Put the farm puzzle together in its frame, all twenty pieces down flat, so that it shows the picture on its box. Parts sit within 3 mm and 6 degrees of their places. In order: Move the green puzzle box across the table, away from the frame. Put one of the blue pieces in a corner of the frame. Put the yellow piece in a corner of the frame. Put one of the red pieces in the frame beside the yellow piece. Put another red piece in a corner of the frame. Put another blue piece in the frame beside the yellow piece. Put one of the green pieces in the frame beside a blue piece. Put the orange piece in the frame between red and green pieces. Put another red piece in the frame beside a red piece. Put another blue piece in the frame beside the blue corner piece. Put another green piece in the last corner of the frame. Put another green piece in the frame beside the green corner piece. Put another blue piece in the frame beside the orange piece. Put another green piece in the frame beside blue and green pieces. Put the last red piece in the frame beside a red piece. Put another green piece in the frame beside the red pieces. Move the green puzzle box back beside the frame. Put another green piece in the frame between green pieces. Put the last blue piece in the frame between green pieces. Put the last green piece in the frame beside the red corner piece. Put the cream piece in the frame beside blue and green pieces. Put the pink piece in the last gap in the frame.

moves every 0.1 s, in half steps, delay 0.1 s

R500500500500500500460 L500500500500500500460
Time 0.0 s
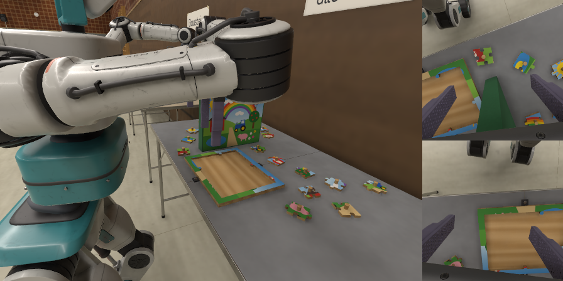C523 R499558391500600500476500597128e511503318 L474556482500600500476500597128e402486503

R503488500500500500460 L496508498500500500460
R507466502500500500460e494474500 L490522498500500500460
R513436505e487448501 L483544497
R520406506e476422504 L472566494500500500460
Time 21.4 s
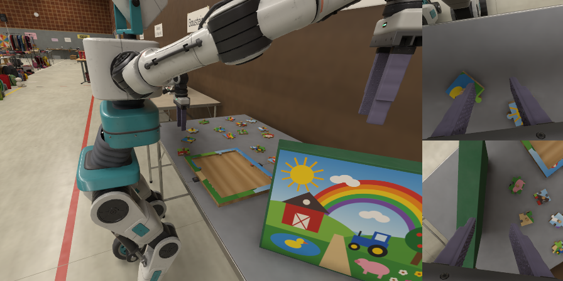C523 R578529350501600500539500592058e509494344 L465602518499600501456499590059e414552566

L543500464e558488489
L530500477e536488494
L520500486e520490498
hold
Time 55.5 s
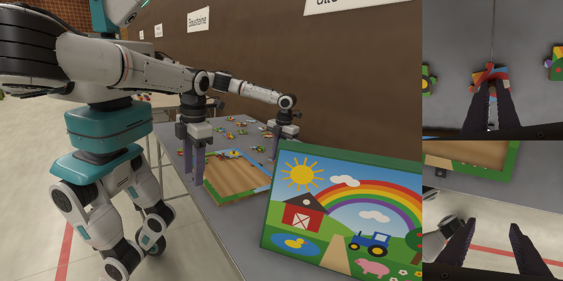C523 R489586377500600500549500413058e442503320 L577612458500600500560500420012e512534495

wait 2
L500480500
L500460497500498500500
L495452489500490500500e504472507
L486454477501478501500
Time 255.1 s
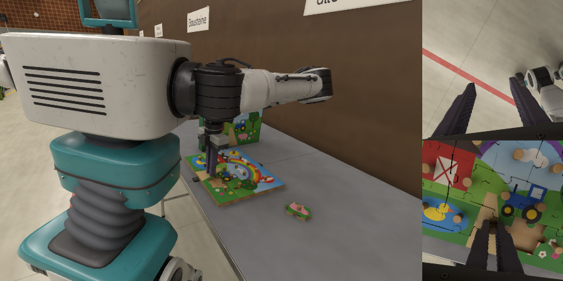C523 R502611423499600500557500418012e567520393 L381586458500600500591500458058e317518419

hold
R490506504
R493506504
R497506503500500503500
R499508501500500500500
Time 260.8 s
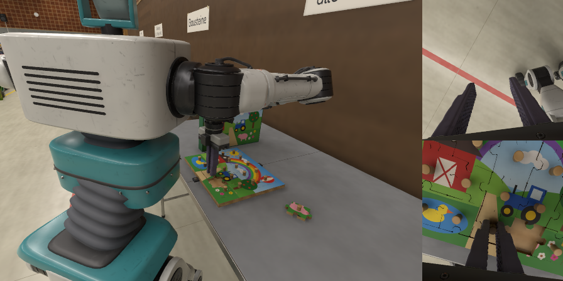C523 R503611423499600500558500419012e568520392 L381586458500600500591500458058e317518419

R509508492
R506508494
R503508494497500497500
R500508497497498497500
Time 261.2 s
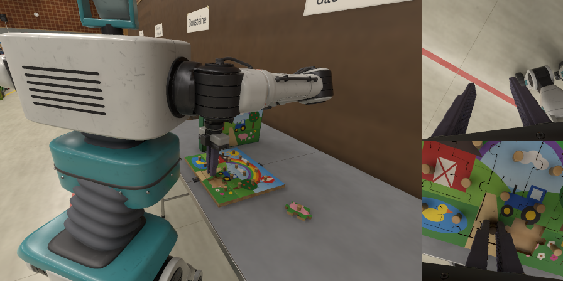C523 R503611423500600500558500419012e567520393 L381586458500600500591500458058e317518419

R499508499
R499508499497498500500
hold
R499508499497502500500
R500506497
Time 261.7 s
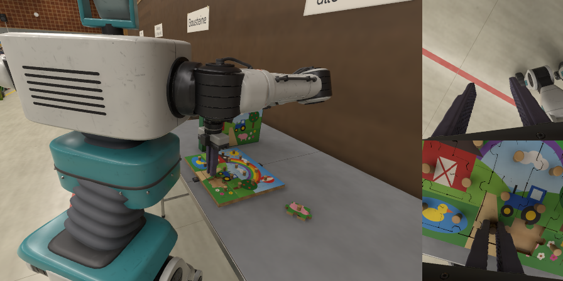C523 R503611423501600499559499419012e567521393 L381586458500600500591500458058e317518419

R499506496
R500506494
hold
R500506492
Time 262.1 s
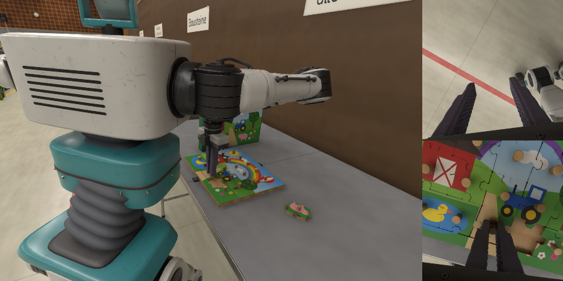C523 R503611423501600499558499419012e567521393 L381586458500600500591500458058e317518419

R500506489
R499508487
hold
R499508490497500500500
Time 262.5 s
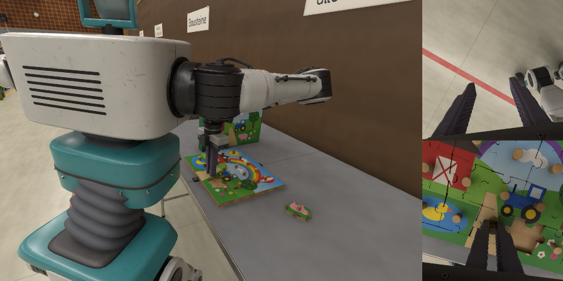C523 R503611423501600500558499419012e567521393 L381586458500600500591500458058e317518419

hold
hold
R500502494500500500500
R500506492497500500518
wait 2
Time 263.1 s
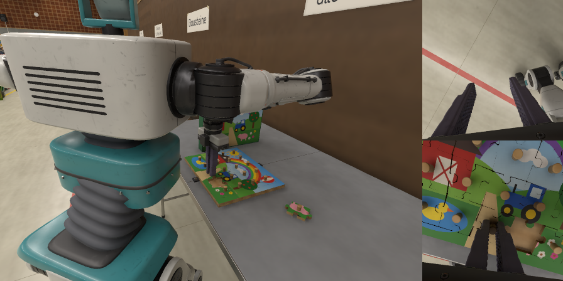C523 R503611423500600500558499418012e567521393 L381586458500600500591500458058e317518419

hold
hold
R500506497
hold
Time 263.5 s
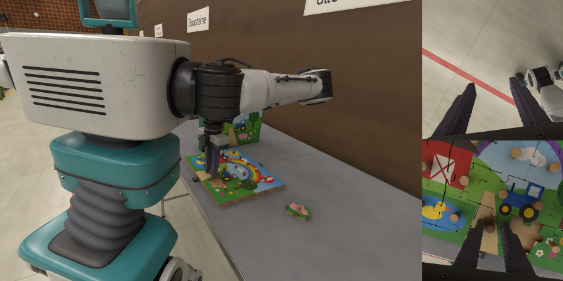C523 R503611422501600499558499418029e567521392 L381586458500600500591500458058e317518419

hold
R500480497
R502456496499500499529
R513448493500500500500
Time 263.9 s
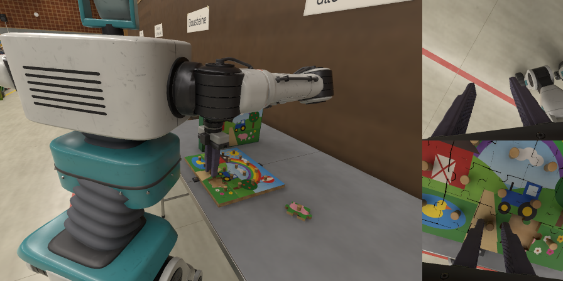C523 R503607422501600499558499418030e568518392 L381586458500600500591500458058e317518419

R529452486
R549466478
R569480468
R586490457
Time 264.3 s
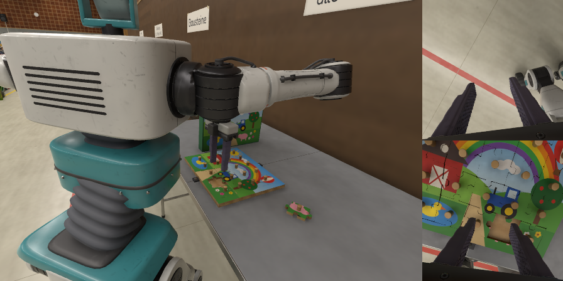C523 R513599417500600499558499418058e575515377 L381586458500600500591500458058e317518419

R596496450e534498371
R599500444
R596500441
R593502436
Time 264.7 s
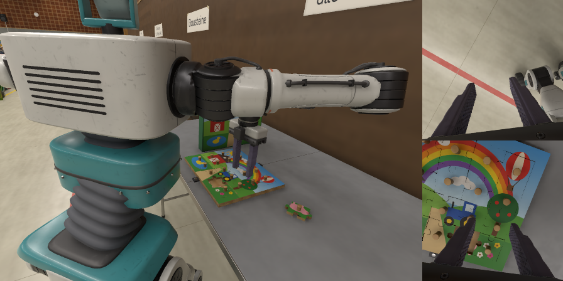C523 R535598405500600499558499419058e580517346 L381586458500600500591500458058e317518419

R591502433
R588502427
R584504425
R577506430e453520401
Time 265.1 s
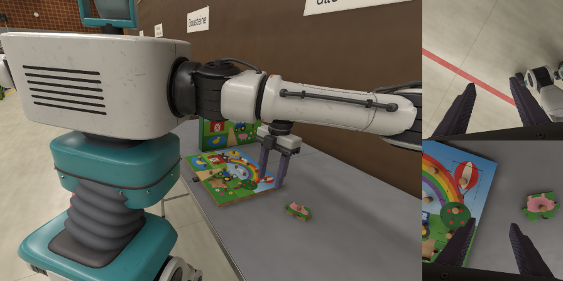C523 R554599389499600499558500419058e573522317 L381586458500600500591500458058e317518419

R565510438e455520421
R551514449e463512441
R539514460e473508463
R526512472e482502476
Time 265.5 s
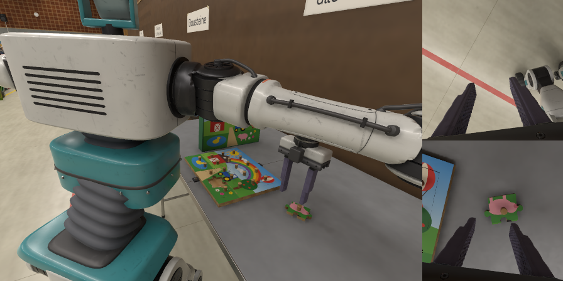C523 R566601377500600499558499419058e564525303 L381586458500600500591500458058e317518419

R516510485
R507506493
hold
hold
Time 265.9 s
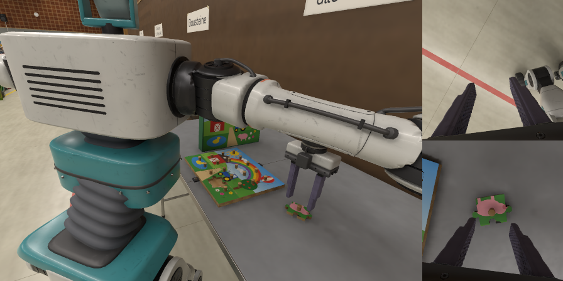C523 R568603375500600499558499419058e563525301 L381586458500600500591500458058e317518419

R506512506501500499467
R511524512
R513532510
R511534509
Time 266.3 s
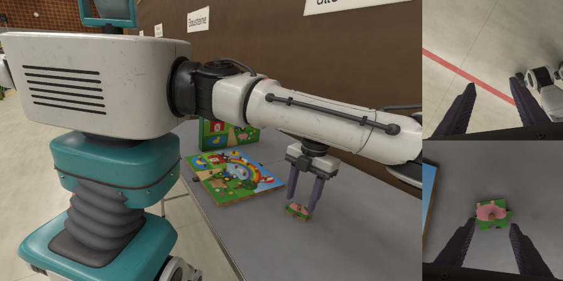C523 R570607376500600499558499419040e565524304 L381586458500600500591500458058e317518419

R507528507
R504522504
R501516501
R500510500
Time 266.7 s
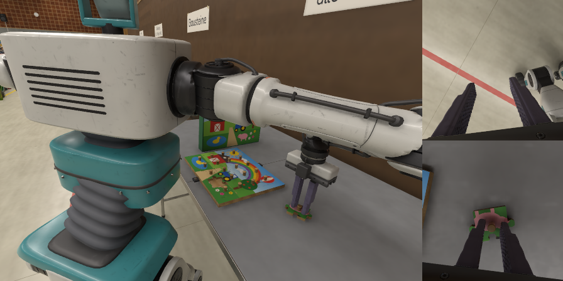C523 R571613377500600499558499419025e566523306 L381586458500600500591500458058e317518419

hold
hold
R500500500501500501475
hold
hold
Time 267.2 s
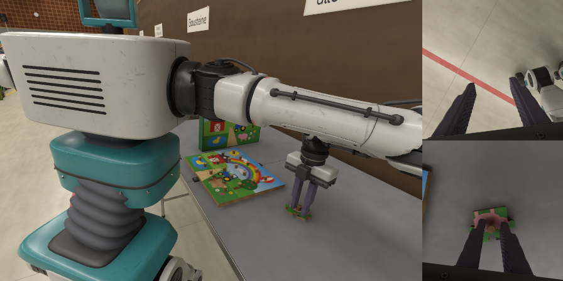C523 R571613377500600500558500419025e566523306 L381586458500600500591500458058e317518419

hold
hold
hold
R500502500
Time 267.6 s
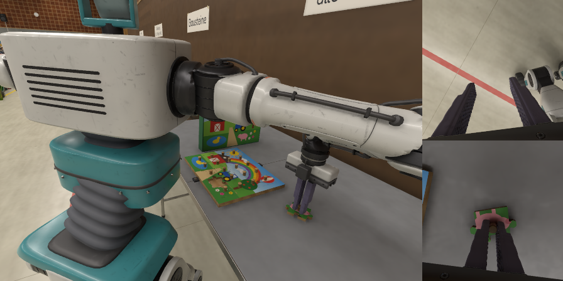C523 R571613377500600500558500419012e566523306 L381586458500600500591500458058e317518419

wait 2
R500482500e494510494
R499462501500498500500
R493452507500490500500
R487450518499478499500
